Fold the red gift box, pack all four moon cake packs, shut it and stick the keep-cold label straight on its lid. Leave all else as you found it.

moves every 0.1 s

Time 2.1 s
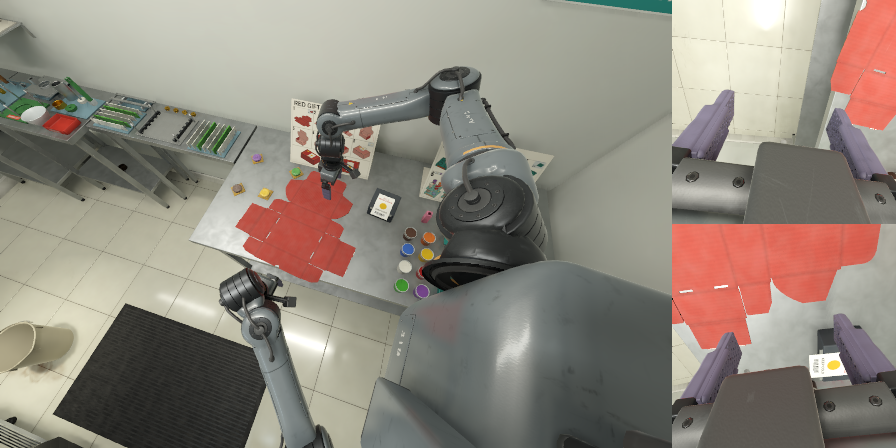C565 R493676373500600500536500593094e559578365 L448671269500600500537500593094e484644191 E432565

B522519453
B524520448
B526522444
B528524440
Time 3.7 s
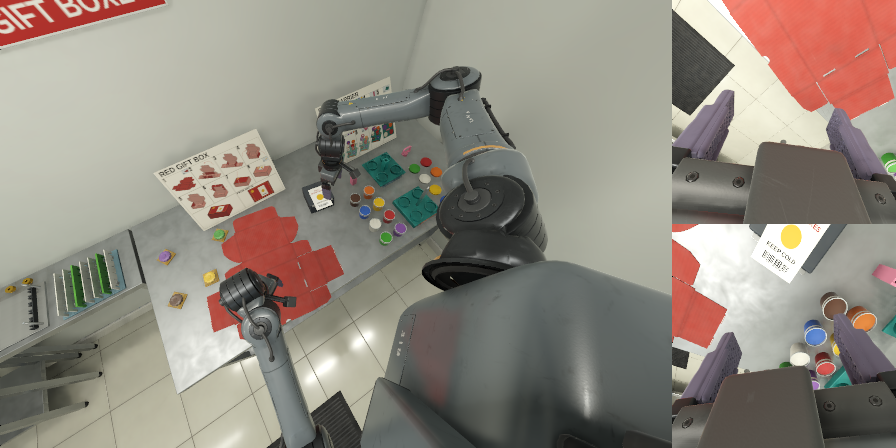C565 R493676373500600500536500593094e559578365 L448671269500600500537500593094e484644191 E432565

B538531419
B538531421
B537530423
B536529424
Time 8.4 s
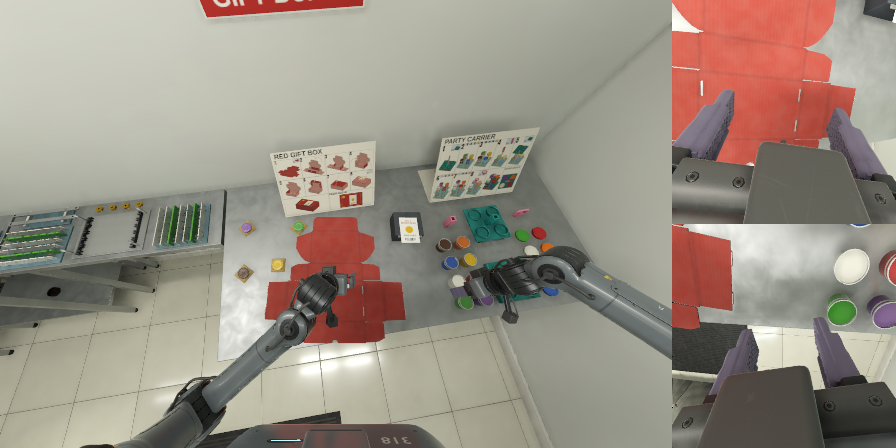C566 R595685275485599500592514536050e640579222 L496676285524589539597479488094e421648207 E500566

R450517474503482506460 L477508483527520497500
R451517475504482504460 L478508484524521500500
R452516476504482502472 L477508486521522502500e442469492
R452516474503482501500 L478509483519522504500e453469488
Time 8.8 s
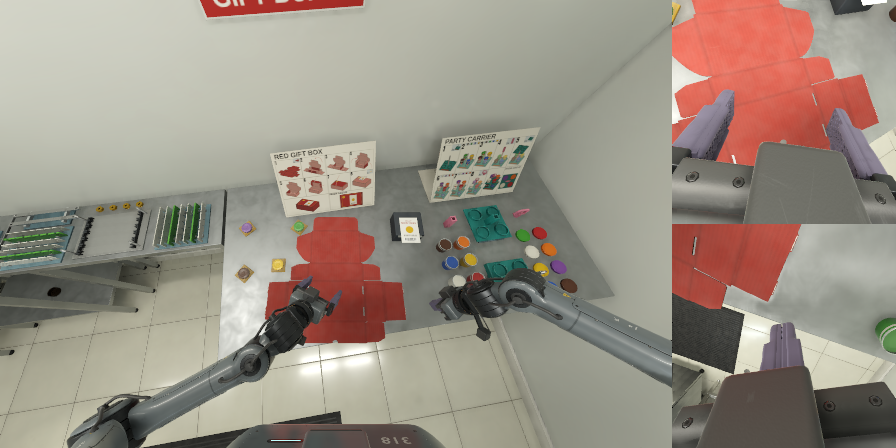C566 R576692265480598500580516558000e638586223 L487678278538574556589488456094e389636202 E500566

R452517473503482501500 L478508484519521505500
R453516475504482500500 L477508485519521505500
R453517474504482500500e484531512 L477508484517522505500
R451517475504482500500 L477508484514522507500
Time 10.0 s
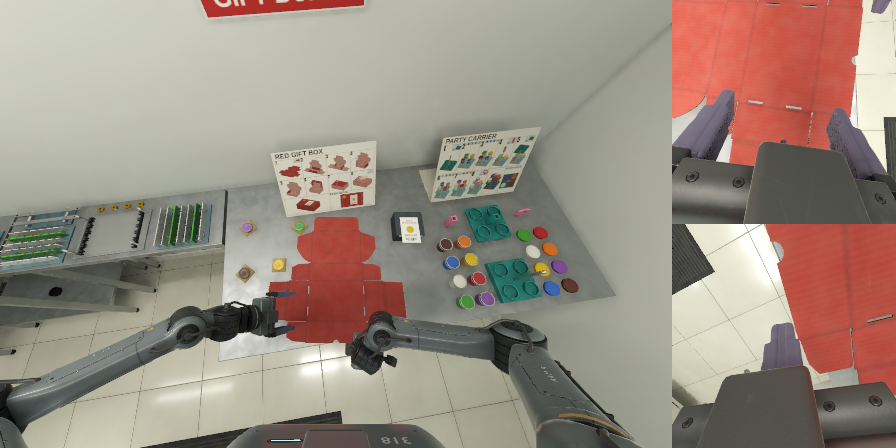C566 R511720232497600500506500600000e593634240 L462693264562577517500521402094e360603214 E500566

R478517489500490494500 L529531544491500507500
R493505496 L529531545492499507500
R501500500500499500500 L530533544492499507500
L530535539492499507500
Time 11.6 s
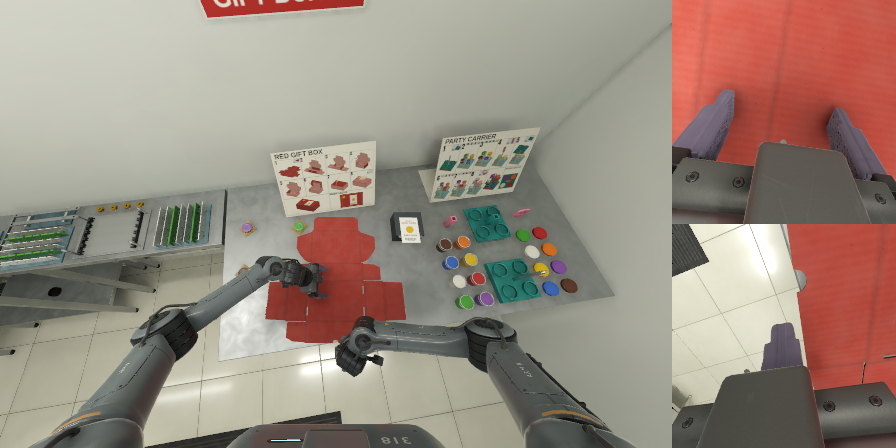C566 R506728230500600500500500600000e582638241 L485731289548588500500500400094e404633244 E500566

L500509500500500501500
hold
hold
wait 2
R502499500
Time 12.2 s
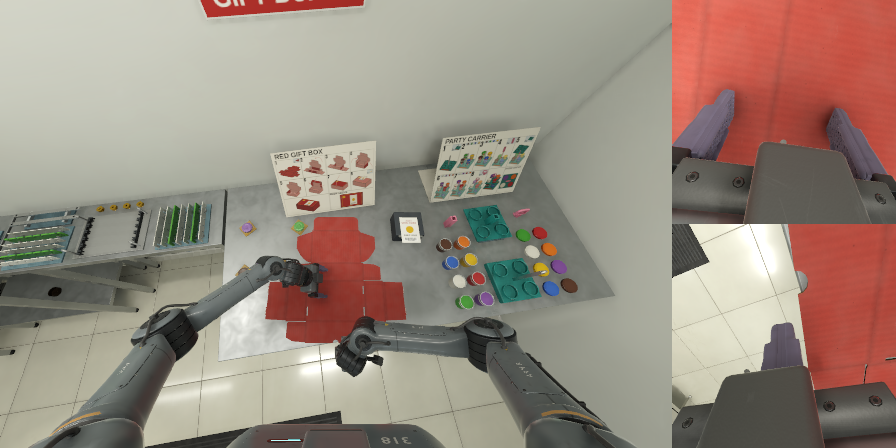C566 R506728230500600500500500600000e582638241 L485731289547588500500500400094e404633245 E500566

hold
hold
hold
R502505500500506500500 L500510500
R502510500500511500500 L500512500
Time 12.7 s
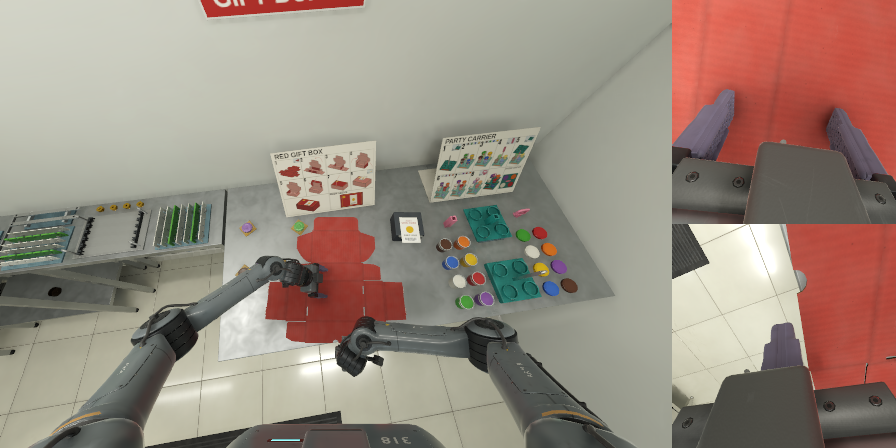C566 R507729230500600500503500600000e582638240 L485731289547588500500500400094e404634244 E500566

R502513500500508499500
R502514501
R501509503
R501502507
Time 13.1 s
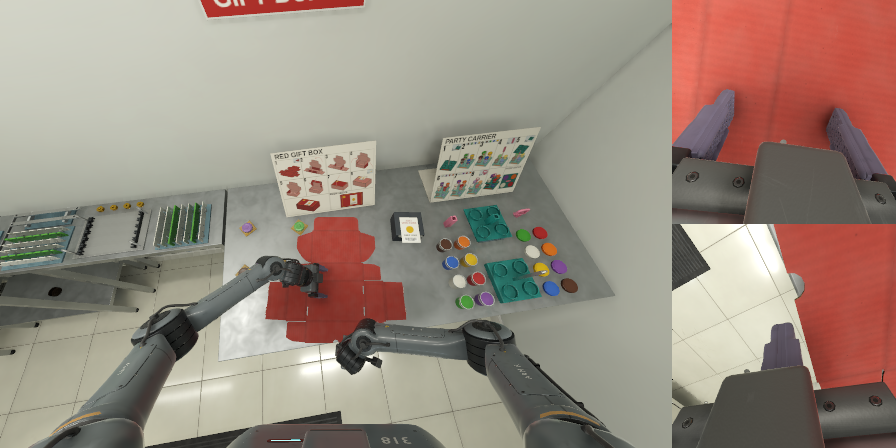C566 R507735231501600500510500599000e581639240 L485731289548588500500500400094e404633245 E500566

R501499510
R502499511500500502500
R501497509501501509500
R501495508502501516500e533480513
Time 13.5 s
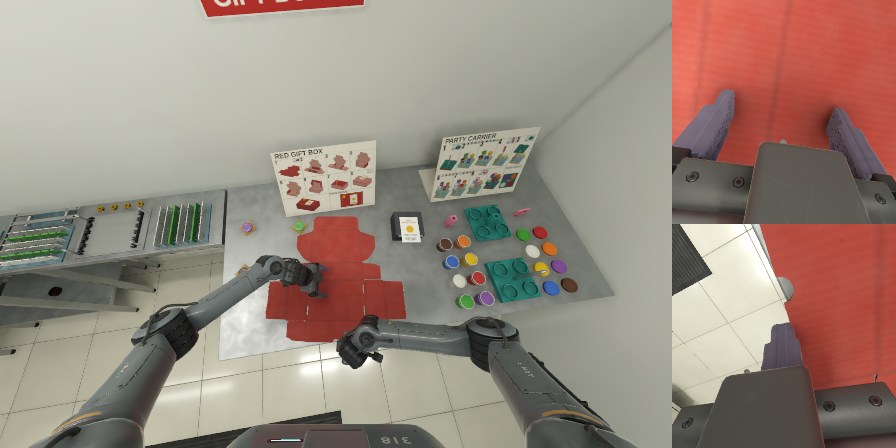C566 R507734233495600499510501599000e585637242 L485731290547588500500500400094e404633245 E500566

R501492507503500521500
R501489507503498521500
R502486509502494514500
R502484510502492506500
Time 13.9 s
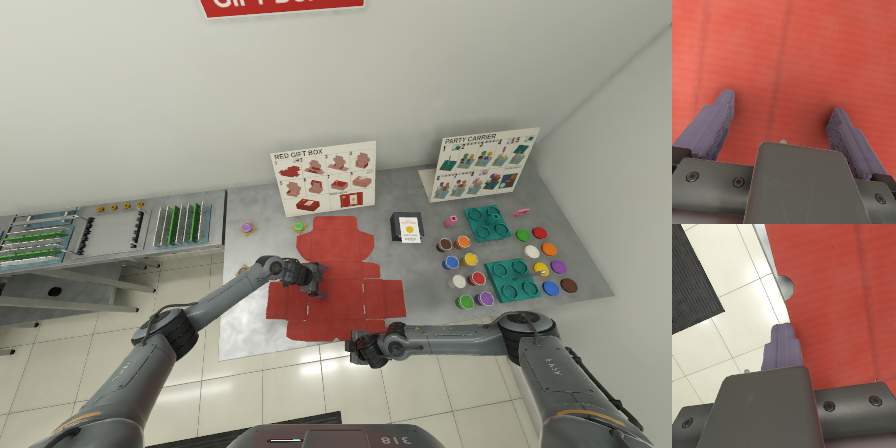C566 R507731235468595500505501600000e598628245 L485731290548588501501500400094e404634245 E500566

R501481513501495502500
R500479516
R500480522501500497500
R500484527501501492500e487496519
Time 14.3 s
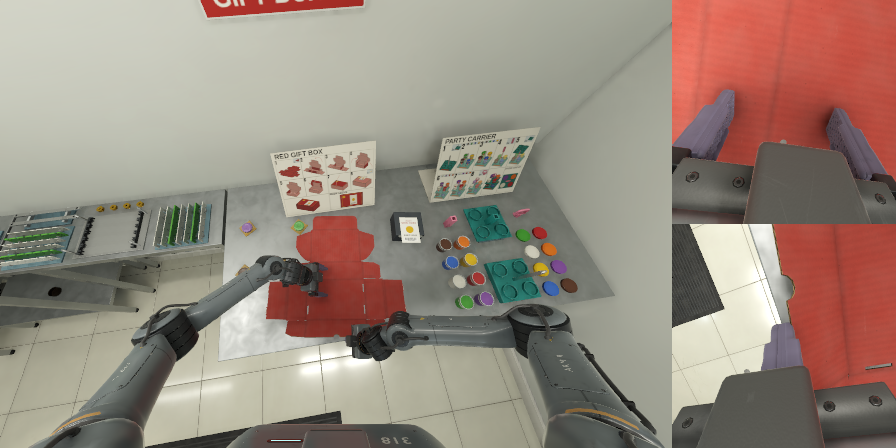C566 R507722239469595498499502600000e600625248 L485731290548588501502500400094e404634245 E500566

R500489531502501489500
R500495535502501488500
R500502534502502488500
R501504528501501488500
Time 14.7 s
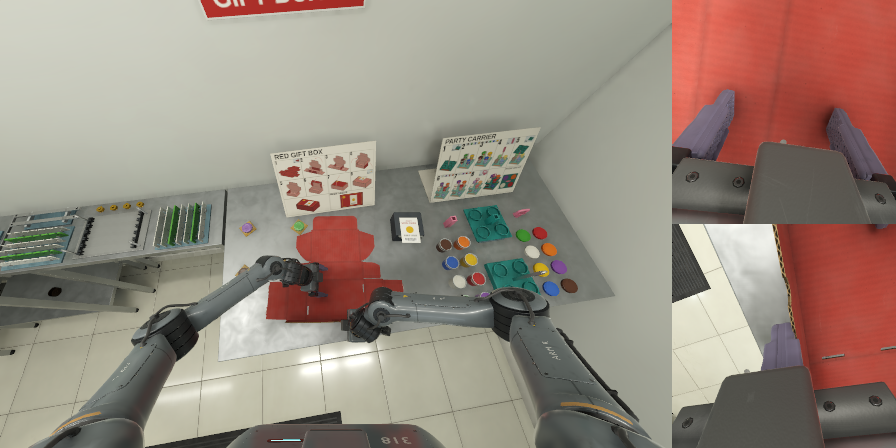C566 R507719252485599499500501600000e590625256 L485731290548588501501500400094e404634244 E500566

R501507524500500488500
R501511523500501489500
R501515518501501493500
R501518513501500497500
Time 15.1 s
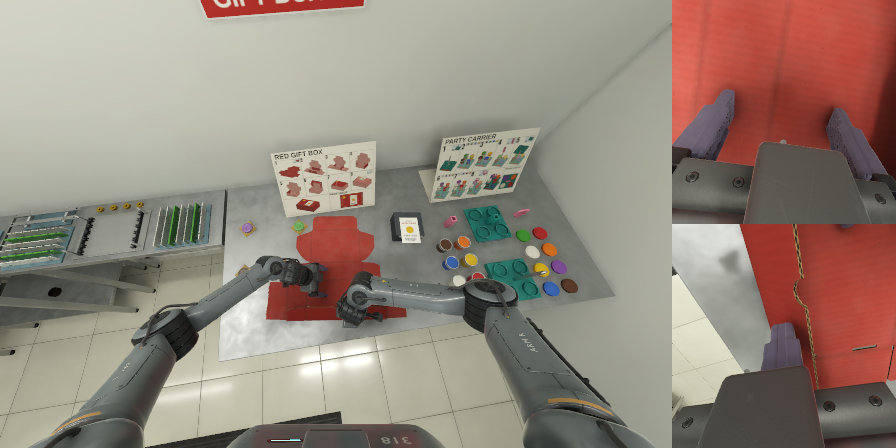C566 R507723261499600500500500600000e578626261 L485731290548588501501500400094e404634244 E500566

R502521509
R502523506
R502523504
R502520501
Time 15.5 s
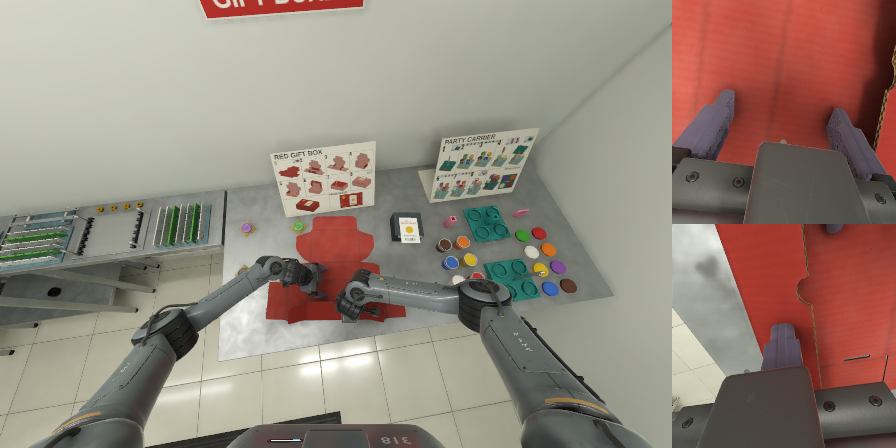C566 R507727264500600500500500600000e576627261 L485731290547588501501500400094e404634244 E500566

R502519500
hold
hold
hold
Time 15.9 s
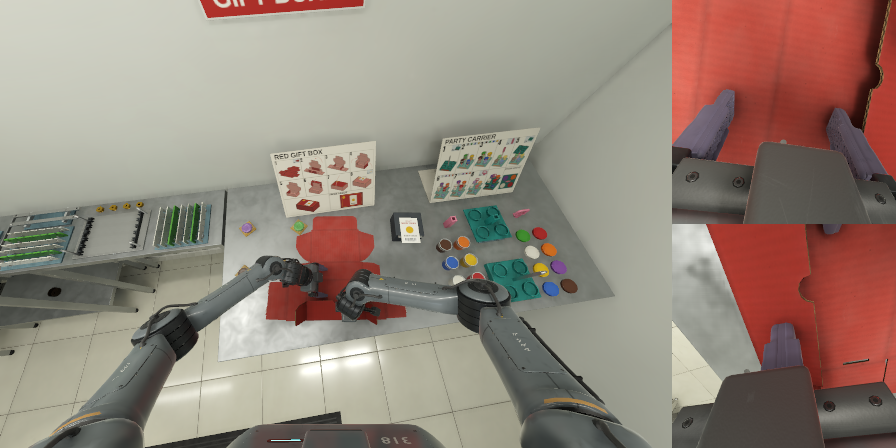C566 R507729265500600501500499600000e576627260 L485731290547588501501500400094e404634244 E500566

hold
hold
hold
hold
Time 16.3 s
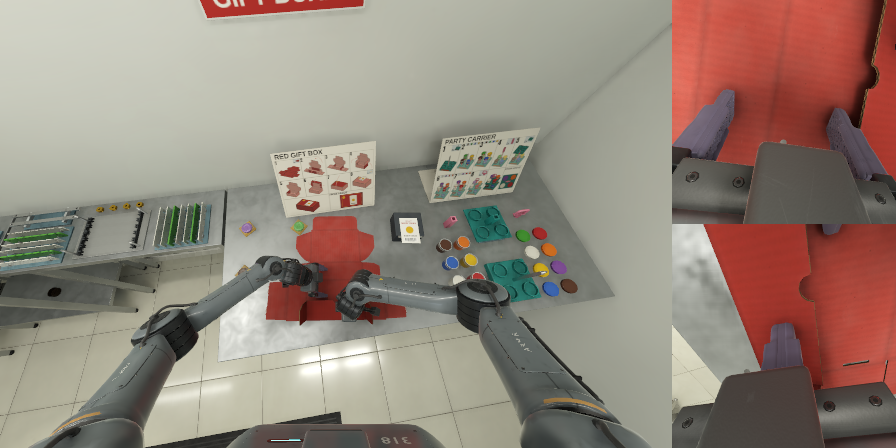C566 R507729265500600501500499600000e576627260 L485731290547588501501500400094e404634244 E500566

hold
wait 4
R502508496
R502497494e501498502
R502484491e504495504
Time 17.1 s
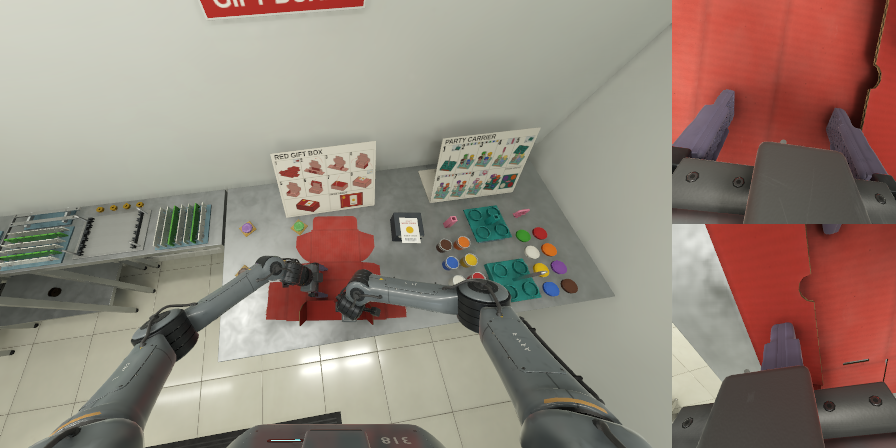C566 R507728265500600501500499600000e576627261 L485731290548588501501500400094e404634244 E500566

R502474486
R503467483
R510465480
R518467477500500500540e517488505
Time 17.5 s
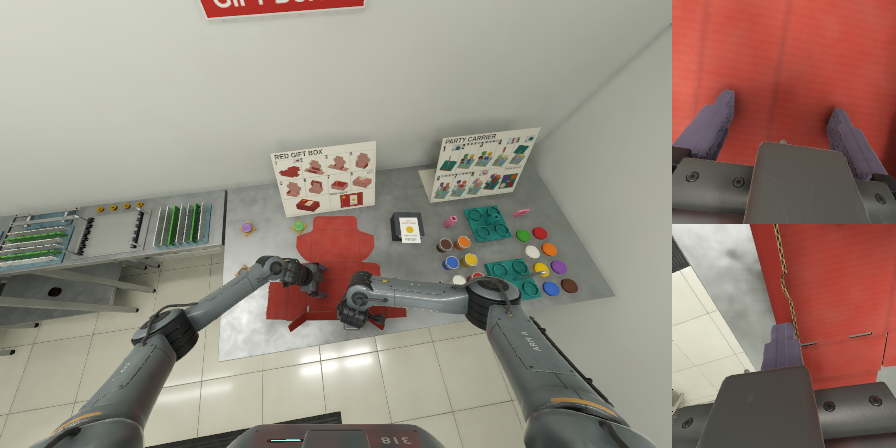C566 R509714258500600500500500600000e581625261 L485731290548588501501500400094e404634244 E500566

R526481471500500499540e519483509
R530495464499500499540e523490499
R533502459499500500540e529497487
R533504460499500500540
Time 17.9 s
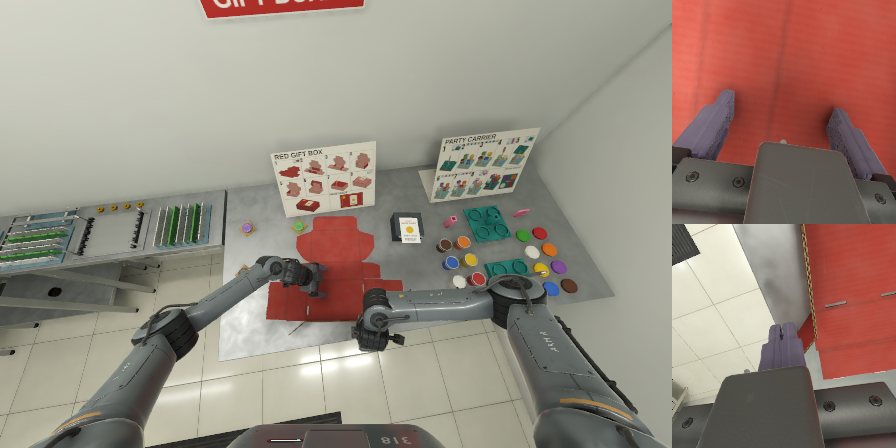C566 R521710243500600500500500600009e591620261 L485731290548588501501500400094e404634244 E500566

R532504461499500500540e533501474
R530503464500500500534e532500473
R519502477e520499484
R506501492e506499495 Le504500503
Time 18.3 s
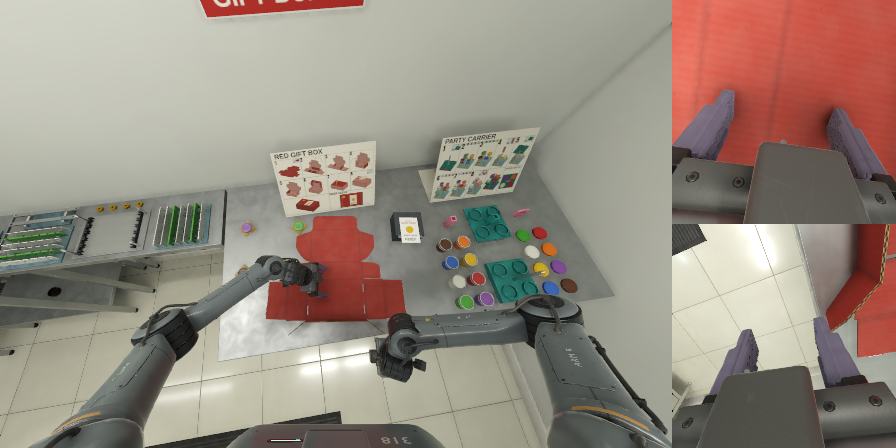C566 R532711230500600500500500600058e603620251 L485731290547588501501500400094e404634244 E500566

hold
hold
hold
hold
R501501499
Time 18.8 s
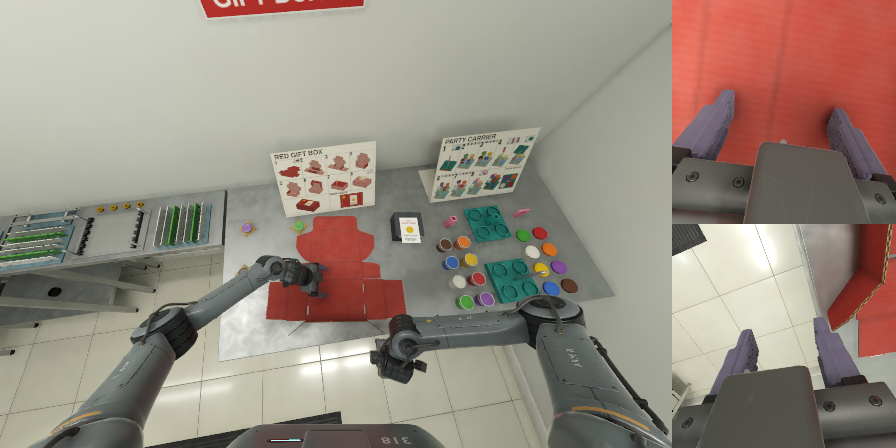C566 R532711229500600500500500600057e604620251 L485731290548588501501500400094e404633245 E500566

hold
R501501499
hold
hold
R503523501500499500500
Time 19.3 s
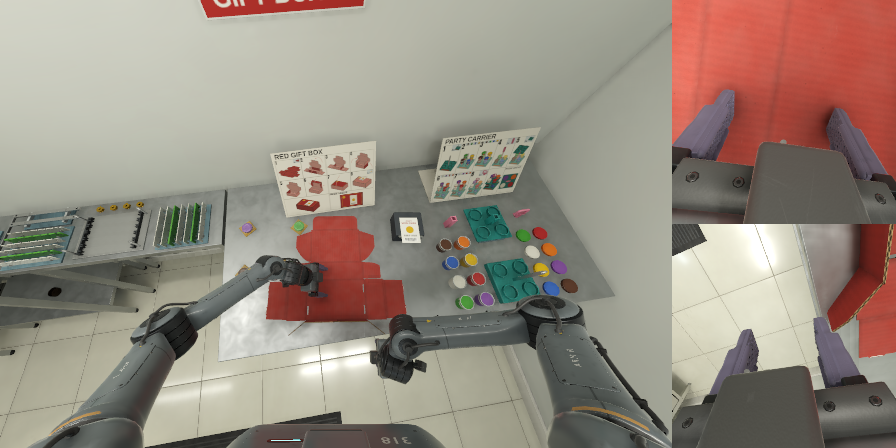C566 R532712230500600500500500600057e604620251 L485731290548588501501500400094e404633245 E500566

R505546505500498500500
R506548511e493505501
R504538517
R510522520
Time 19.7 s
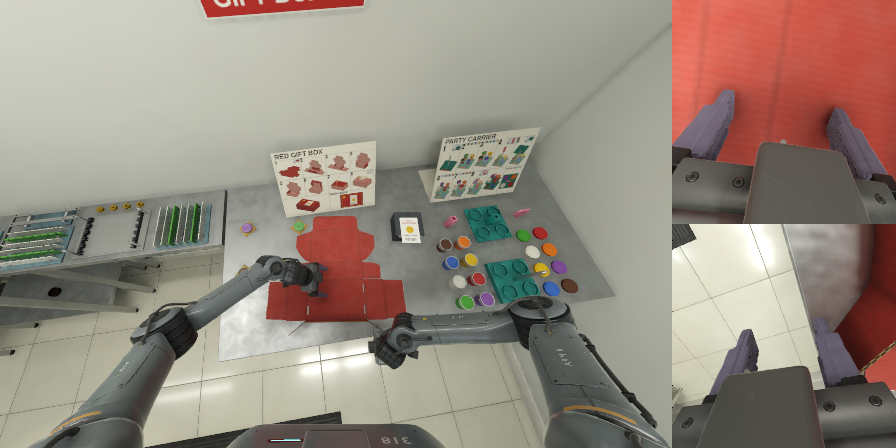C566 R534731236500600500499500600057e601622251 L485731290548588501501500400094e404633245 E500566

R517508519
R520502522
R516500523
R510498523
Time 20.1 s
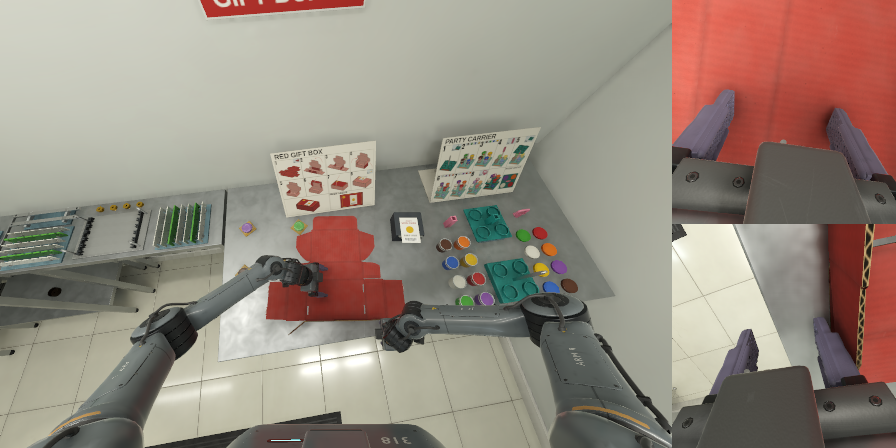C566 R541732245500600500499500600057e605618252 L485731290548588501501500400094e404633245 E500566

R504497523
R497496522e493495511
R490494521
R485493517
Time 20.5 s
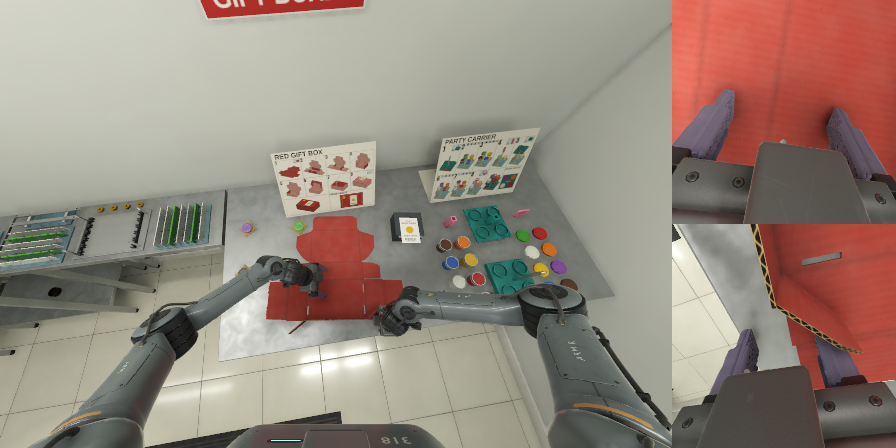C566 R538730255500600500499500600057e603616256 L485731290548588501501500400094e404633245 E500566

R481493511
R476494505
R475496499500500499460
R476498497500500500460
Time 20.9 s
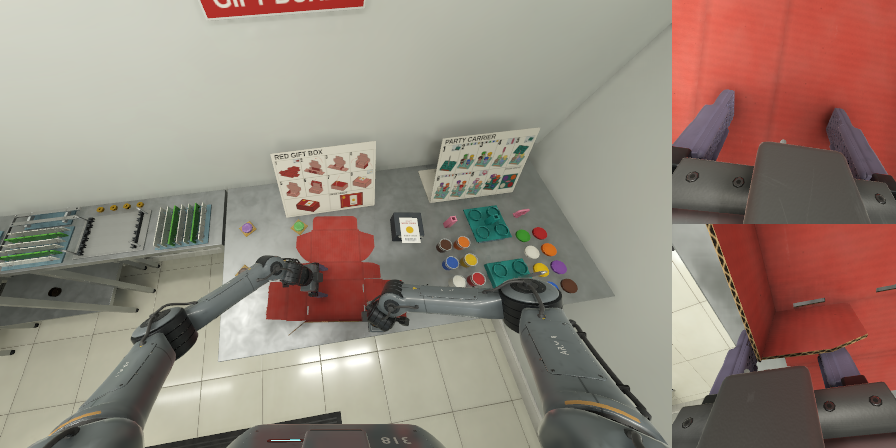C566 R528727257500600500499500600057e595619259 L485731290548588501501500400094e404633245 E500566

R478499497500500500460
R478500497500499500462
R478500498e479506506
R482500500
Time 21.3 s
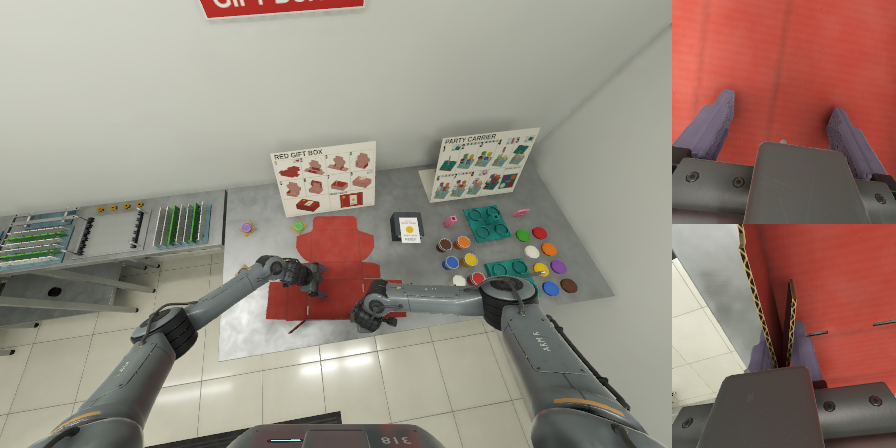C566 R519727257500600500498500600014e587622261 L485731290547588501501500400094e404633245 E500566

R487500500
R490500500
R493500501
R495500501
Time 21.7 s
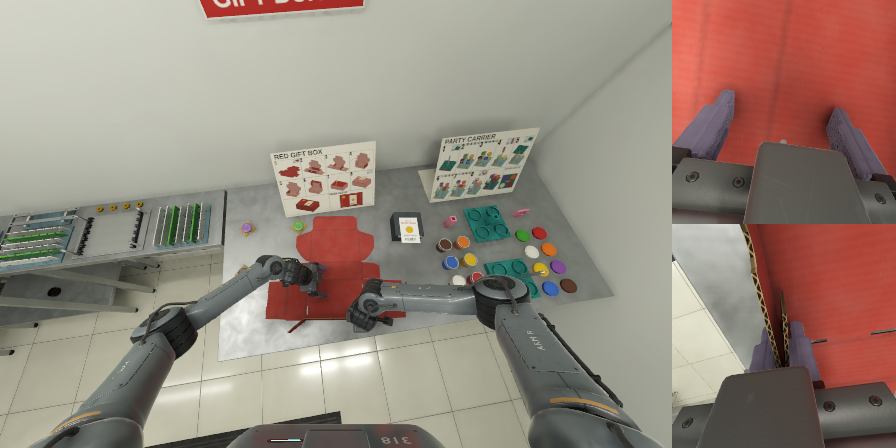C566 R516727257500600500498500600015e584623262 L484731290547588500501500400094e404633245 E500566

R496500501500500500511
hold
hold
hold
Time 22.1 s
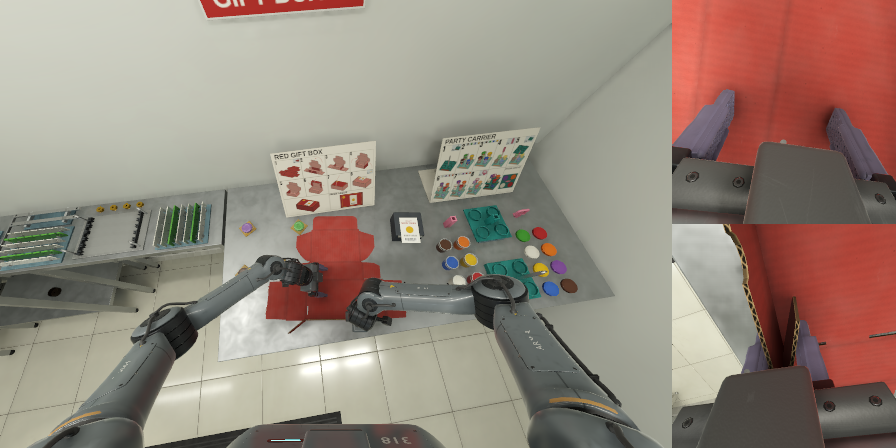C566 R515727257500600500498500600026e583623262 L485731290547588500501500400094e404633245 E500566

R500500500
hold
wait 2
R502497499
R502483499
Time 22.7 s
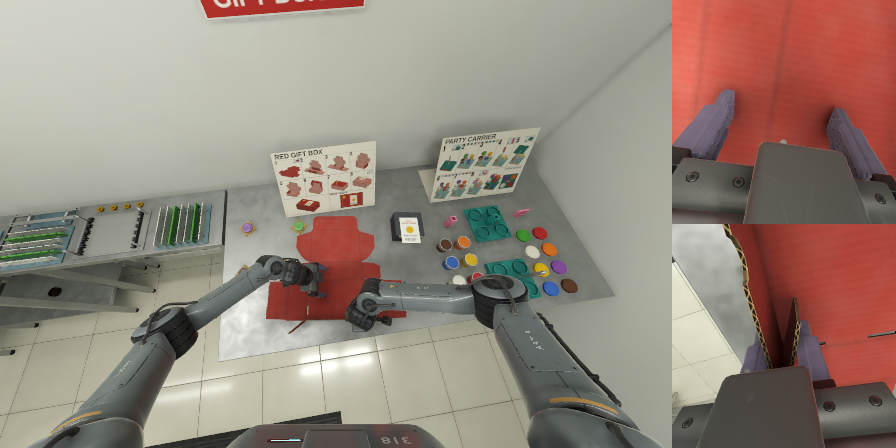C566 R515726257500600500498500600026e583623262 L485731290548588500501500400094e404633245 E500566

R502469500500500501500
R504464504503501507500
R509467509507502513500
R519475513508504515500e558473484
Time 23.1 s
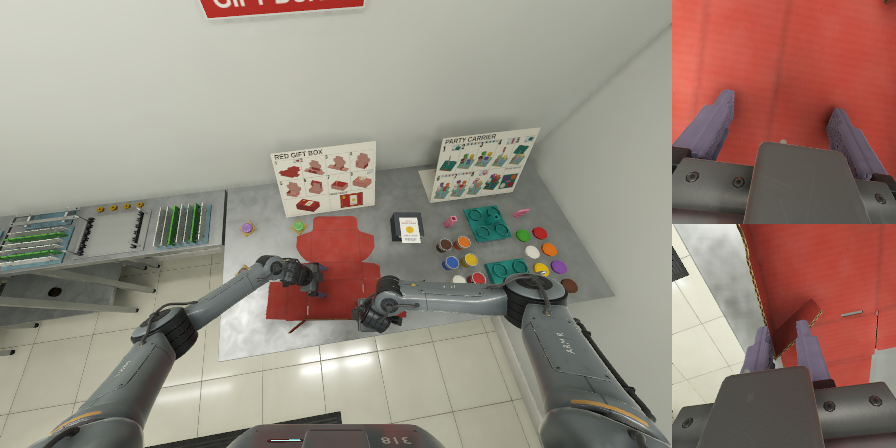C566 R517713260490599505500495600026e595617261 L485731290548588500501500400094e404633245 E500566

R525484515506507515474
R531493516503516515500
R534500516499525515500
R536503516496529511500
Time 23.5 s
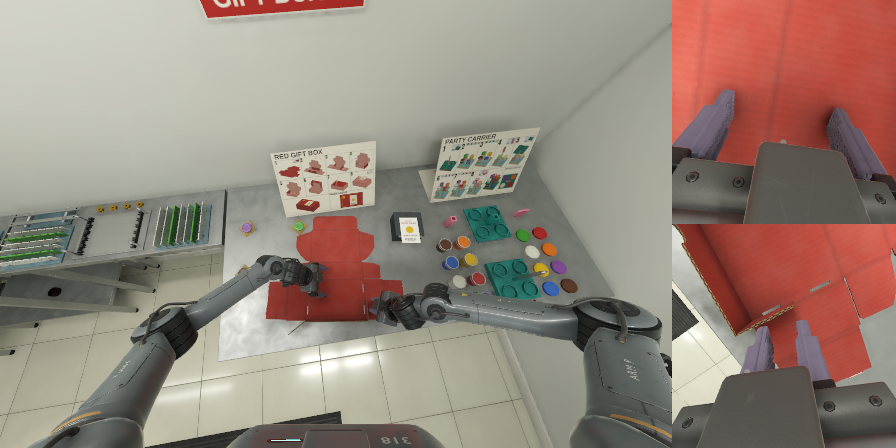C566 R531708268470594515531494595020e618607249 L485731290547588500501500400094e404633245 E500566

R536504516493529507500
R535504515491529506500
R535504515491529505500
R535505514491528505500e511489490
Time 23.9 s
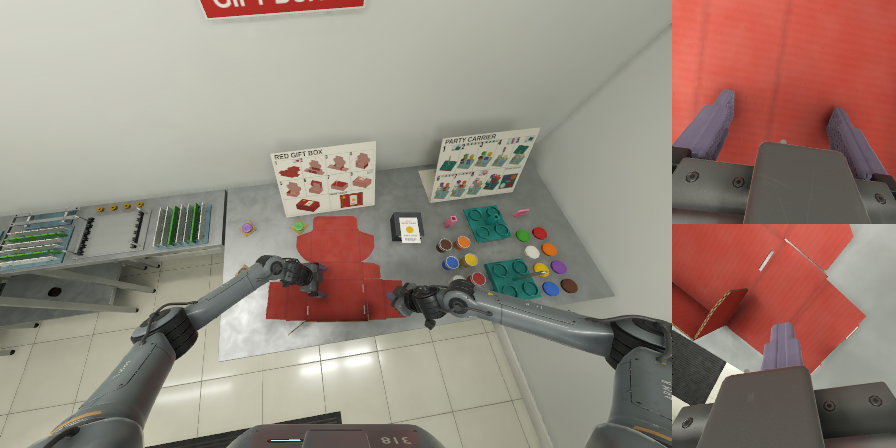C566 R546710275469594517569510572000e626602240 L485731290547588500501500400094e404633245 E500566

R534505513491528504500e509490493
R534507514489528500500
R532511513487528496500
R527516513487528492500
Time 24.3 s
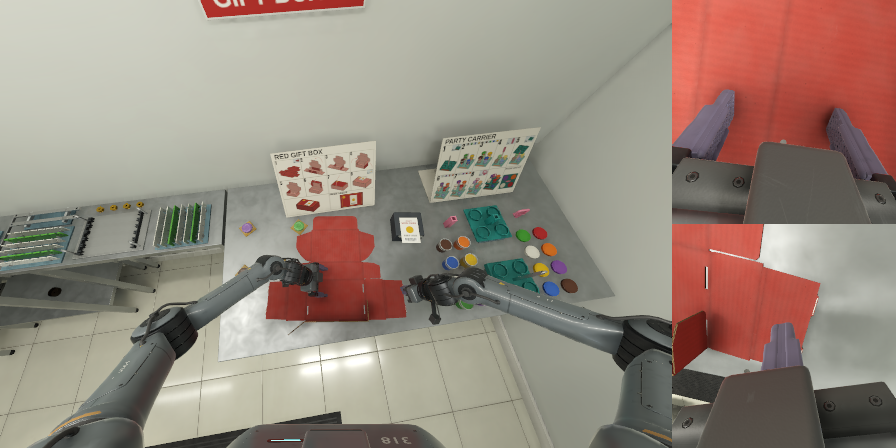C566 R560714281478597512592517534000e627600240 L485731290547588500501500400094e404633245 E500566

R525521511487527489500
R522525510489523487500
R519527508491517486500
R511529504494509490500e475517519
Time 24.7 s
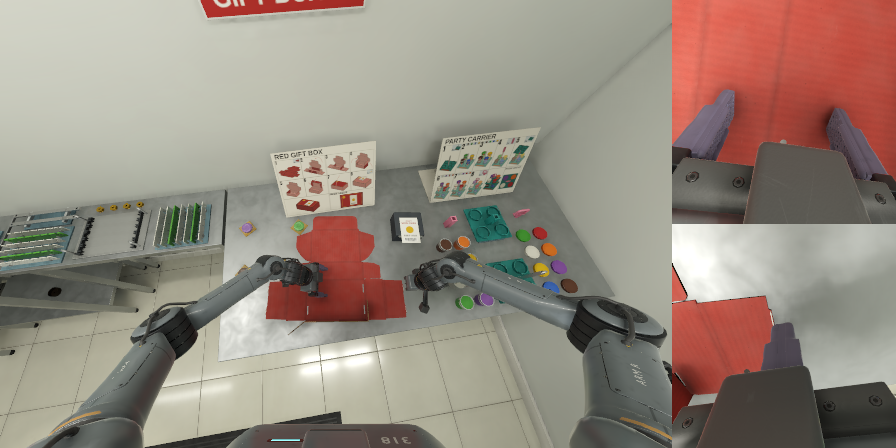C566 R569725286498600501600502502000e618607248 L485731290547588500501500400094e404633245 E500566

R504528501
R502521499
R501514498
R499507499
